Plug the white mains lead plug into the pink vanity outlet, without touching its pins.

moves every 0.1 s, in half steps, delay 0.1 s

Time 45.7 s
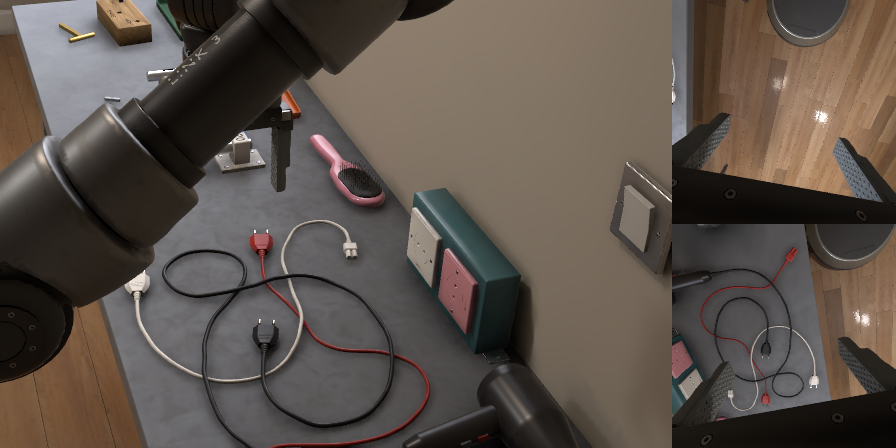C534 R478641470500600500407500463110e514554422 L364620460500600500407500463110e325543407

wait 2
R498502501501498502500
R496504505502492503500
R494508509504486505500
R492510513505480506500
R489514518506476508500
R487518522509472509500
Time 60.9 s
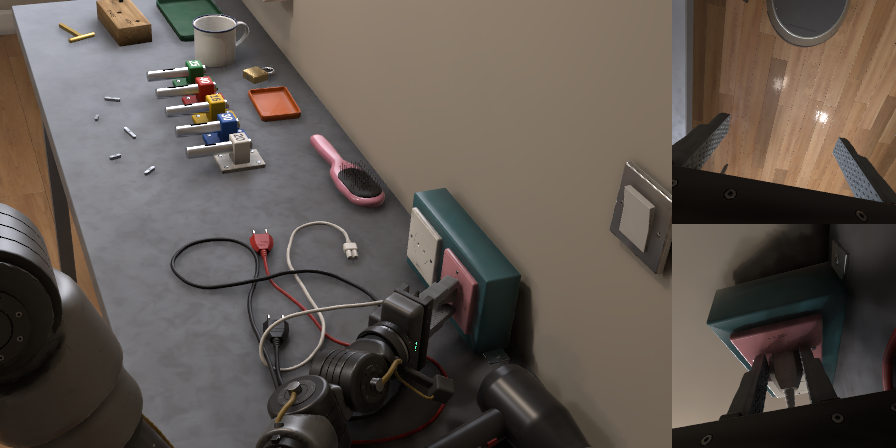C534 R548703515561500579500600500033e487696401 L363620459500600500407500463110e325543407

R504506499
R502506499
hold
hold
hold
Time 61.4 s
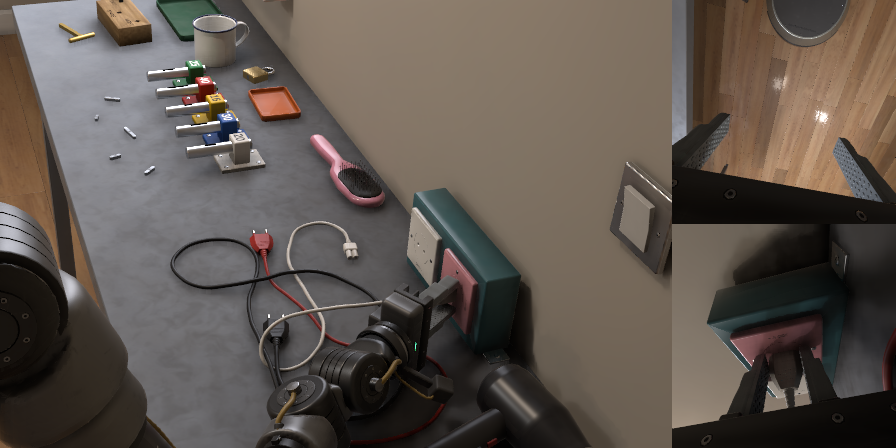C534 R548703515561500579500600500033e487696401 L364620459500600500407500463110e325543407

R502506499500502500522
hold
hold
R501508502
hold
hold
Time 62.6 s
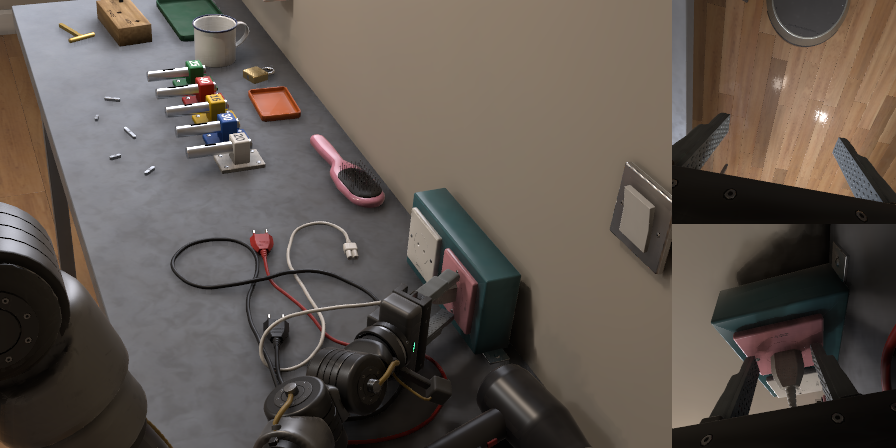C534 R547703514562499578500600501055e486696400 L364620459500600500407500463110e325543407

R477492462e483512456
R467468462
R461438467
R461408477
R461404484
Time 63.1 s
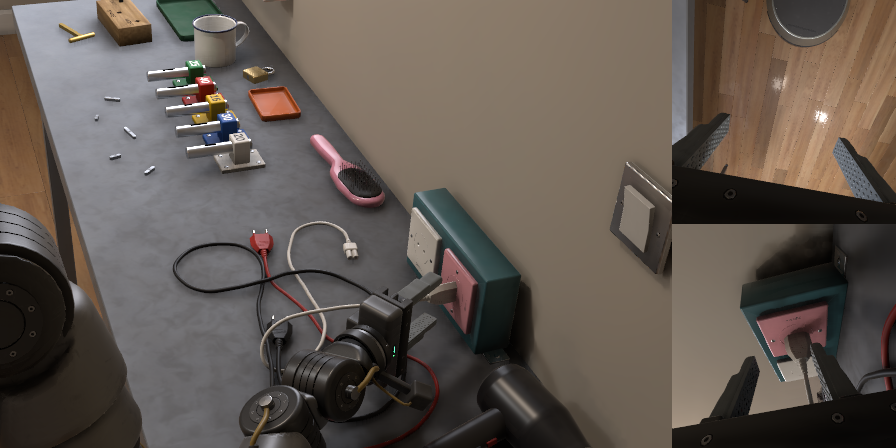C534 R540697506562501578500600499055e483699391 L365620460500600500407500463110e325543407

R459402491
R462410493
R470422492
R477438492
R485462493
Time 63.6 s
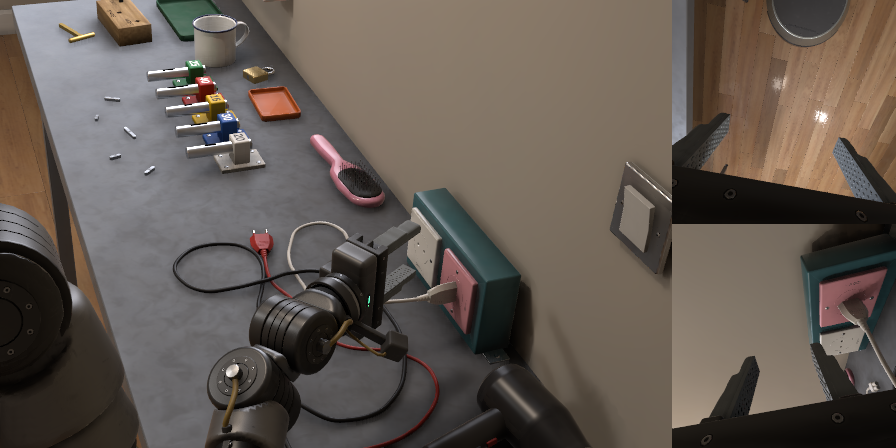C534 R531676503562500578500600500055e482699389 L364620460500600500407500463110e325543407

hold
hold
hold
hold
hold
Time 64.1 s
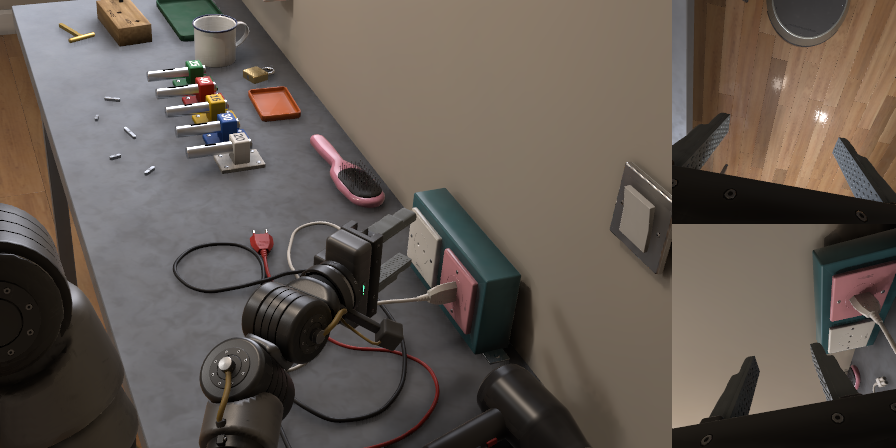C534 R530673502562500578500600500055e482699389 L364620460500600500407500463110e325543407

R497498500
R496496498
hold
hold
hold
hold
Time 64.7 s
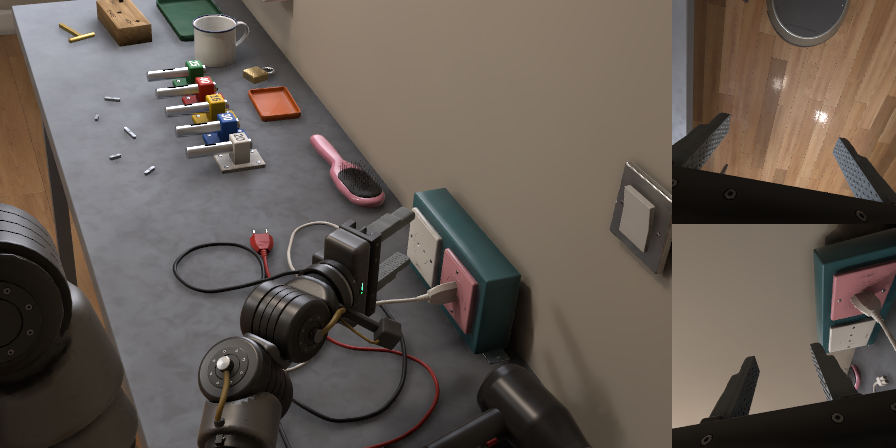C534 R529672502562500578500600500055e482699389 L364620460500600500407500463110e325543407

hold
hold
hold
hold
hold
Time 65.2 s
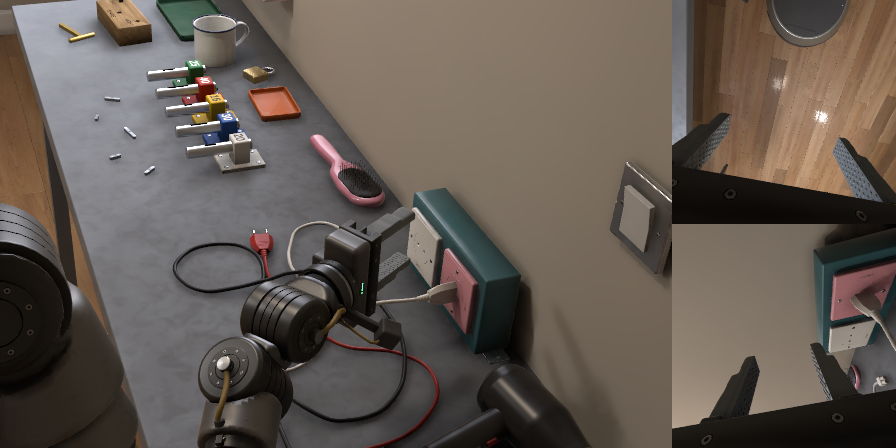C534 R529672502562500578500600500055e482699389 L364620460500600500407500463110e325543407

done
